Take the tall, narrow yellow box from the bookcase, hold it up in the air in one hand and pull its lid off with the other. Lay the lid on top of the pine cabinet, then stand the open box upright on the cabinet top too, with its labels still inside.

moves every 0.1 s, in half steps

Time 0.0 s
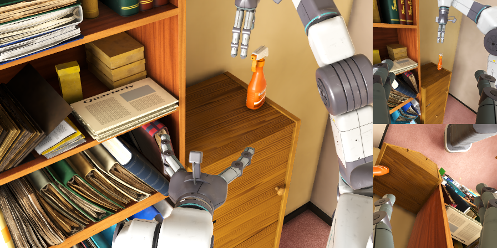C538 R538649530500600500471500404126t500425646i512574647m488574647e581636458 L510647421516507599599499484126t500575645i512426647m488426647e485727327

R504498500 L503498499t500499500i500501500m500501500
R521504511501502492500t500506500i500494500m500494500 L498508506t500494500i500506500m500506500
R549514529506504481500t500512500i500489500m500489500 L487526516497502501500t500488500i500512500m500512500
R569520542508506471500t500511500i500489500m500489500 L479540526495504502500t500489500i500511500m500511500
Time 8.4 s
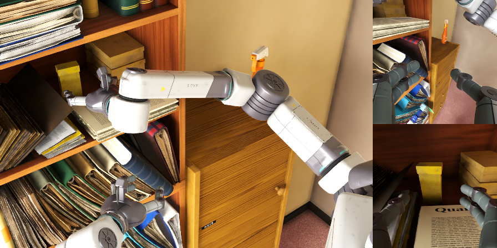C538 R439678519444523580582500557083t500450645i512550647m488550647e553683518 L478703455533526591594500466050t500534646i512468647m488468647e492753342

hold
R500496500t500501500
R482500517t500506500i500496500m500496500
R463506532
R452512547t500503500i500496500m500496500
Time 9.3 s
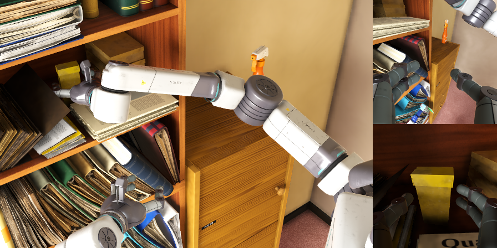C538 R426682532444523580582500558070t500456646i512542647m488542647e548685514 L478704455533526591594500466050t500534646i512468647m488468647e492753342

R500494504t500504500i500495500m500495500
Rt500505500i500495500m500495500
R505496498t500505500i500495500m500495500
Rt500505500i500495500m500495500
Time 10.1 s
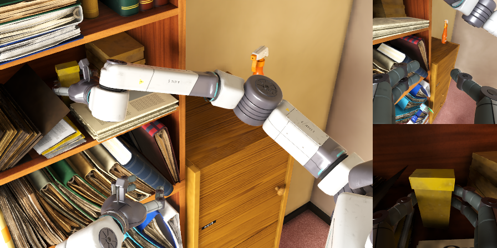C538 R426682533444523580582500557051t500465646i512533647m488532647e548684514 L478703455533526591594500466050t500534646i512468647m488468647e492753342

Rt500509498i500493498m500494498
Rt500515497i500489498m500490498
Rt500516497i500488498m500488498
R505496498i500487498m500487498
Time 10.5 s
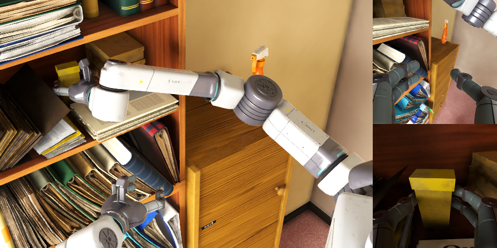C538 R426682533444523580582500557048t500467645i512532646m488532646e548684514 L478703455533526591594500466050t500534646i512468647m488468647e492753342

Rt500516496
hold
Rm500487497
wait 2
R504470500507500505500
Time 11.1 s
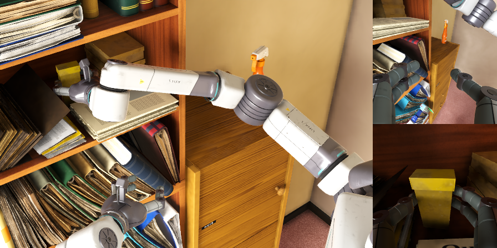C538 R426682533444523580582500557048t500467645i512532647m488532647e548684514 L478703455533526591594500466050t500534646i512468647m488468647e492753342

R510446498513500510500
R522428488519500512500e515464491
R539430475517500511500e525458497
R558450448
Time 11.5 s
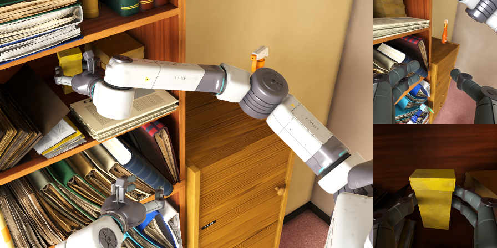C538 R430669531443510581582500557048t500467645i512532647m488532647e552678514 L478703455533526591594500466050t500534646i512468647m488468647e492753342

R570478425
R574494414498500499500
R573498411497502497500 L502498501
R573498411497502497500 L503498508
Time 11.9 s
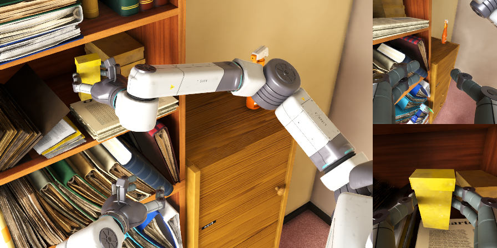C538 R444667515443509581582500558048t500467645i512532647m488532647e558673516 L478703455533526591594500466050t500534646i512468647m488468647e492753342

R573498413496500498500e516468487 L508496516
R576500415496498498500e523460486 L512496522
R581502419497496497500e529458486 L515496528
R585516436495486496500e546472508 L515496532
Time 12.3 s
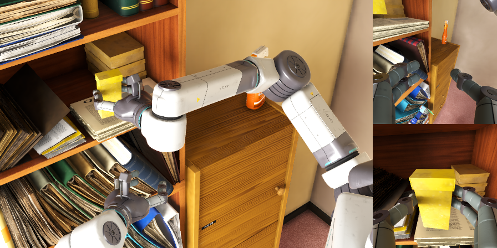C538 R459667498441512580581500559048t500467645i512532647m488532647e564666514 L480703459533526591594500466050t500534646i512468647m488468647e492752345

R584532459496474494500e561496540 L516496535
R574540489496468494500 L516496539500502500500
R565544505496464494500 L518494544
R557546513495462496500 L517498544
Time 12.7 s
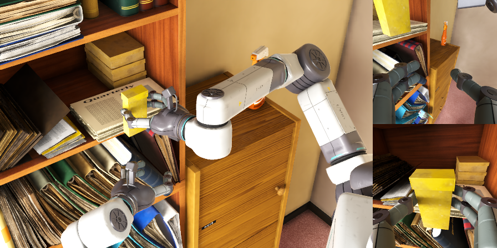C538 R474675492426516566566499575048t500467645i512532647m488532647e578669526 L483703467534526591594500465050t500534646i512468647m488468647e492750351

R556546510495462496500e583576576 L514496538
R555544508496462494500 L515496532
R556544506498462495500 L515496526
R554538505497462497500 L511494520
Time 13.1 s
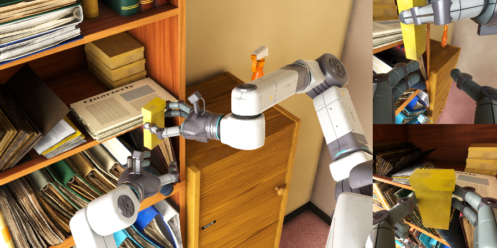C538 R485686495412520542543499590048t500467645i512532647m488532647e598685540 L485703476534526590594500465050t500534646i512468647m488468647e492748356

R552538504497464497500 L511494520
R544532503497470497500 L510496517
R532524502499478497500 L507498514
R515512500499488497500
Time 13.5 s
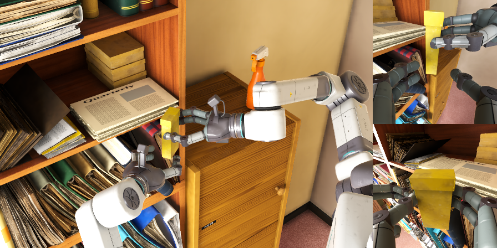C538 R494693496405522522523500597048t500467645i512532647m488532647e615702545 L487702480534526591594500465050t500534646i512468647m488468647e492747359

hold
hold
hold
hold
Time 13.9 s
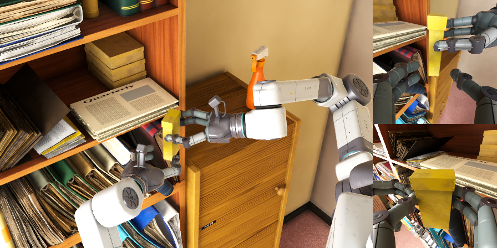C538 R494694496405523520521500598048t500467645i512532647m488532647e617703545 L487702480534526591594500465050t500534646i512468647m488468647e492747359

R505496498
L507496499
R505496498 L507496499
hold
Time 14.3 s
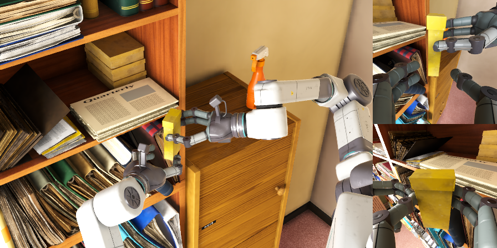C538 R495694496405523520521500598048t500467645i512532647m488532647e617704545 L488702480534526591594500465050t500534646i512468647m488468647e492747359

L502496494
hold
hold
L510502517t500495500i500505500m500505500
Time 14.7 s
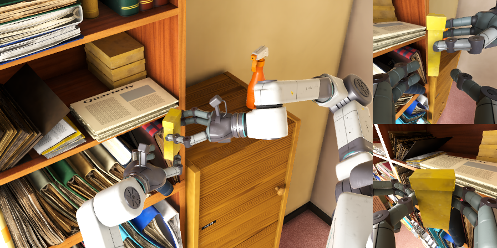C538 R495694496405523520521500598048t500467645i512532647m488532647e617704545 L488702480534526591594500465050t500534646i512468647m488468647e492747359

L518508540
R503498497 L525510554499500502500t500495500i500505500m500505500
L525510554t500494500i500505500m500505500
L523508544t500495500i500505500m500505500
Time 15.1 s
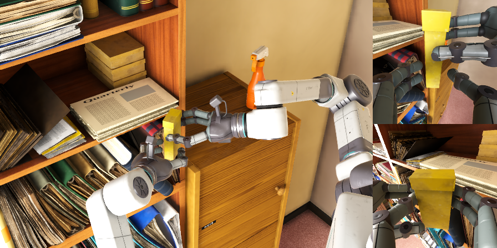C538 R495694496405523520521500598048t500467645i512532647m488532647e617704545 L492705491534526590594500465038t500528646i512473647m488473647e494746366

L514506529t500494500i500505500m500505500
L509502515t500494500i500505500m500505500
Lt500494500i500505500m500505500
Lt500494500i500505500m500505500
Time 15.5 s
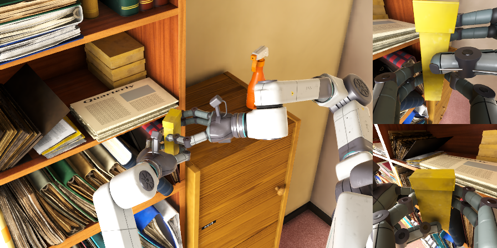C538 R495694496405523520521500598048t500467645i512532647m488532647e617704545 L493706495533526590594500465025t500521646i512479647m488479647e495745369

Lt500494500i500501500m500505500
Lt500499499i500502499m500501499
Lt500493497i500507498m500506498
Lt500487494i500512496m500511496
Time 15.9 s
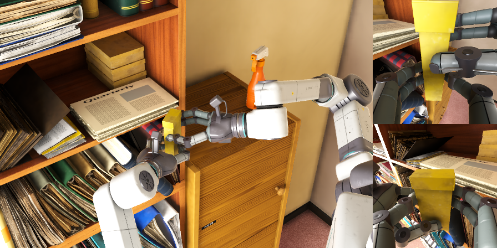C538 R495694496405523520521500598048t500467645i512532647m488531647e617704545 L494706495533526590594500465020t500518645i512481647m488481647e495745369

Lt500483493i500515495m500514495
Li500514495
hold
L500496494
L499496491
hold
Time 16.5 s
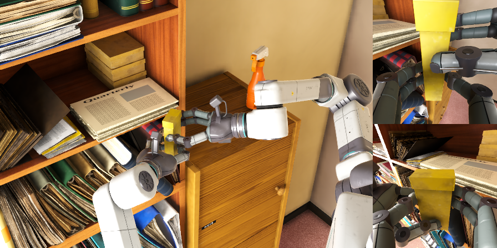C538 R495694496405523520521501598048t500467645i512532647m488531646e617704545 L493706495533526590594500465019t500517645i512481646m488481646e495745369

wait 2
R503496497t500509499i500493499m500493499
R505496498t500501500i500499500m500499500
Rt500499500i500501500m500501500
R503498497t500499500i500502500m500502500
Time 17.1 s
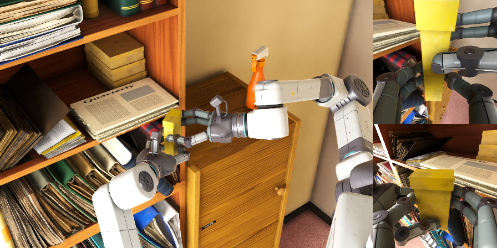C538 R495694496405523520521501598052t500464646i512533647m488532647e617704545 L493706495533526590594500465019t500517645i512481646m488482646e495745369

Rt500499500i500503500m500503500
Rt500499500i500503500m500503500
Rt500493500i500508500m500508500
R504496495t500487499i500512500m500513500
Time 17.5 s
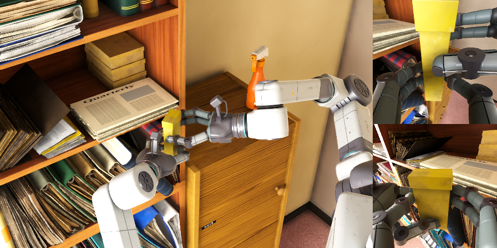C538 R495694496405523520521500598062t500459646i512538647m488537647e617704545 L493706495533526590594500465019t500517645i512481646m488482646e495745368

R506486496504494495500t500488499
R510476498506488490500t500495500 L503498497
R517470501509482484500 L508504501e507508509
R528470505510476480500t500502500 L517510507501502503500
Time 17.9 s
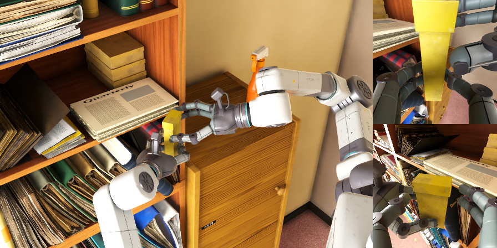C538 R498690496406531512511494599078t500451646i512546647m488546647e619705545 L494707495534526590594500465019t500517645i512481646m488482646e495746369

R543480516514474477500 L530524517500504504500
R558496526515472478500 L542538528500506506500
R570516535515472478500 L556554538499508508500
R575532544515474478500 L564562544500510511500
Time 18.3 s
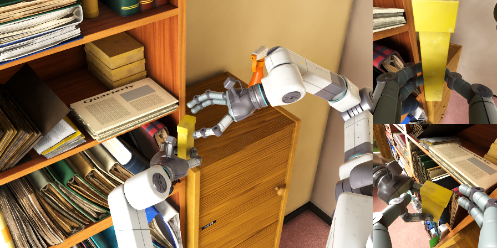C538 R510691502411545498490484598077t500453645i512546647m488546647e628714544 L503716502537529589592505460019t500517645i512481646m488482646e498750372

R574544546518474477500 L566564545500510511500
R572550545519474475500e544560482 L564566544500510511500
R570554544517474475500 L566566545500510511500
R567554543516474476500 L564566544500512511500
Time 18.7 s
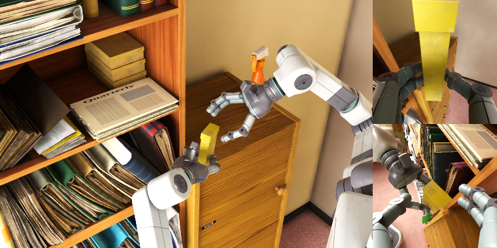C538 R526703513421560489468476592077t500453645i512546647m488546647e639727541 L517731513541532586588512454019t500517645i512481646m488482646e504754378

R564554544517474475500 L563562541500510511500
R559548540517476475500 L558556537499510508500
R544536529517476475500 L547542528500508506500
R527520518514478477500 L530526517500504504500
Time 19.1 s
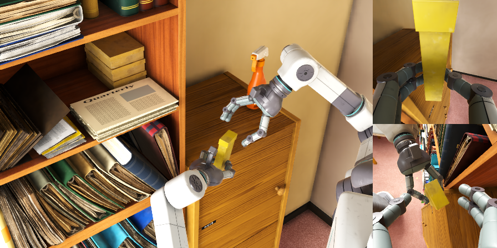C538 R537713521435574483448473581077t500453645i512546647m488546647e644732537 L528742520545535583584517448019t500517645i512481646m488482646e510757385

R511508509511482479500 L515514506
R504500502509486484500 L506504500
R501496498506492492500
L503496497
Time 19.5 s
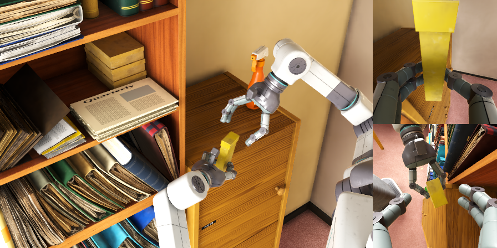C538 R537714522444581482439474575077t500453645i512546647m488546647e641727539 L529744521544535583584517448019t500517645i512481646m488482646e511758385

hold
R503496497500500500500
hold
hold
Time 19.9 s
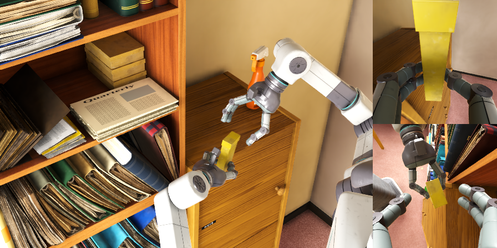C538 R538714522444581482439474575077t500453645i512546647m488546647e641727540 L529744522544535583584517448019t500517645i512481646m488482646e511758386

R498498495
R496498494 L499496497
hold
hold
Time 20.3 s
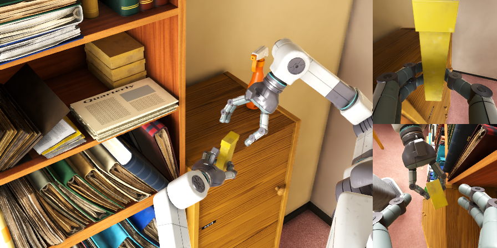C538 R537714522444581482439474575077t500453645i512546647m488546647e641727540 L529744522544535583584517448019t500517645i512481646m488482646e511757386

hold
R500498496502496496500t500503500i500497500m500497500
R497498497506492492500t500505500i500496500m500495500
R495498496508488486500i500496500m500495500
R494498498508486486500t500505500i500495500m500495500 L500498496
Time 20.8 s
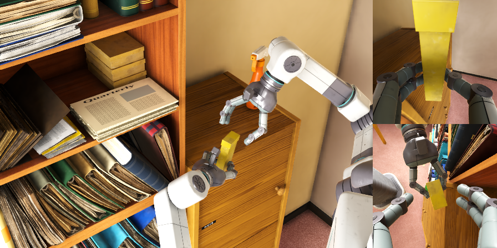C538 R536714522449584482434476571069t500457645i512543647m488542647e638724541 L529744522544535583584517448019t500517645i512481646m488482646e511757386

R494500498509484484500t500505500i500495500m500495500
R494500498509482482500t500505500i500495500m500495500
R494500498509482482500t500505500i500495500m500495500
R494502498509484484500t500505500i500495500m500495500
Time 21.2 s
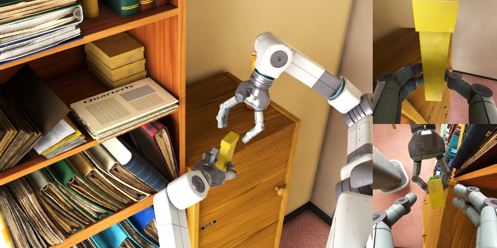C538 R535715522463591482423481561058t500462645i512538647m488537647e631717544 L529744522544535583584517448019t500517645i512481646m488482646e511758386

R493506497508486486500t500505500i500495500m500495500
R493512495507488488500t500505500i500495500m500495500
R495520496504492491500t500505500i500495500m500495500
R497526497t500505500i500494500m500495500
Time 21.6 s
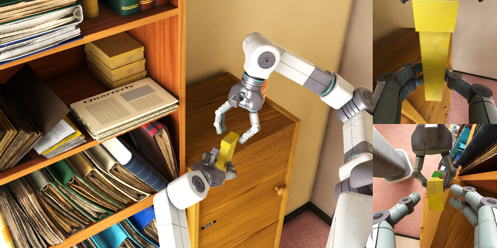C538 R533718522473595483416485553046t500468645i512532647m488531647e627714545 L529744522544535583584517448019t500517645i512481646m488482646e511758386

R499516497t500505500i500494500m500495500
Rt500505500i500494500m500495500 L503496497
Rt500505500i500494500m500495500
Rt500505500i500494500m500495500
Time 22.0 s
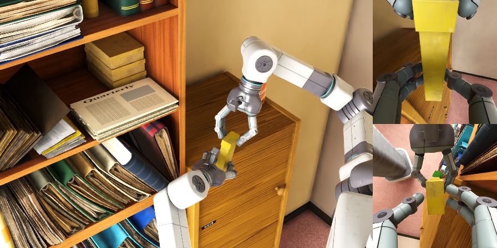C538 R533721522473595483416486553034t500474645i512525647m488525647e627715545 L529744522544535583584517448019t500517645i512481646m488482646e511758386

Rt500505500i500494500m500495500
Rt500505500i500494500m500495500
R502498496t500505500i500497500m500495500
Rt500501500i500498499m500499500
Rt500506498i500494498m500495499
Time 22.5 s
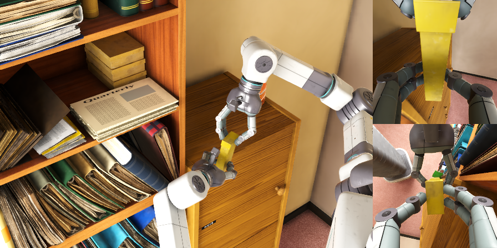C538 R533721522473595483416486553026t500478646i512521647m488521647e627715545 L529744522544535583584517448019t500517645i512481646m488482646e511758386

Rt500512495i500489496m500491496
Rt500515494i500487496m500488496
Ri500487496
Rt500515494
R503496497i500487496
hold
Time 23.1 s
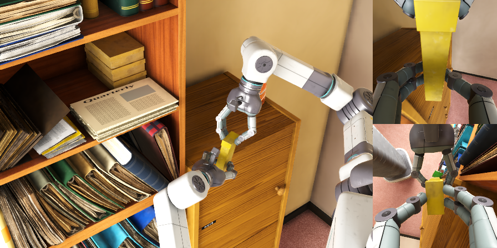C538 R533721522473595483416486553023t500480645i512520647m488520646e627715545 L529744522544535583584517448019t500517645i512481646m488482646e511758386

hold
hold
R504492495
R504484495
R506476496
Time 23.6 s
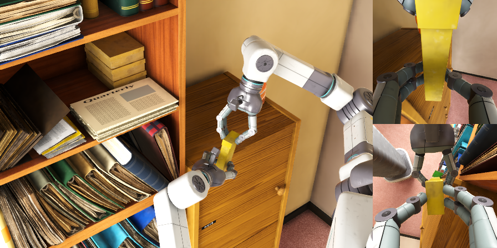C538 R534720522473595483416486553023t500480645i512520647m488520647e627714545 L529744522544535583584517448019t500517645i512481646m488482646e511757386

R506472496
R508466497
R508458497
R510456498
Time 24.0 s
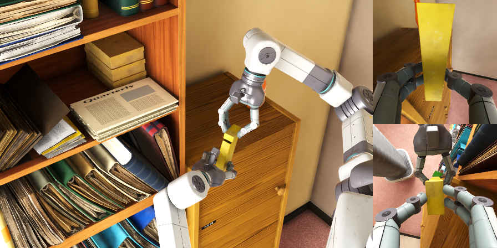C538 R535714522473595483416486553023t500480645i512520647m488520647e625712545 L529744522544535583584517448019t500517645i512481646m488482646e511758386

R508460497
R506474496
hold
hold
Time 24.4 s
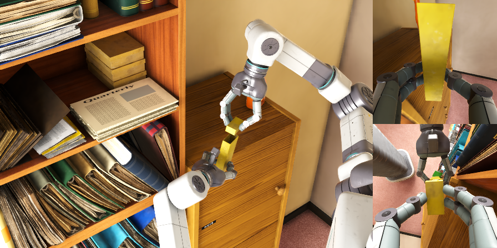C538 R535709522473595483416486553023t500480645i512520647m488520647e624711545 L529744522544535583584517448019t500517645i512481646m488482646e511758386

hold
R492500518501504498500
R481502542501508498500
R472506562499510497500
R467508575500512496500
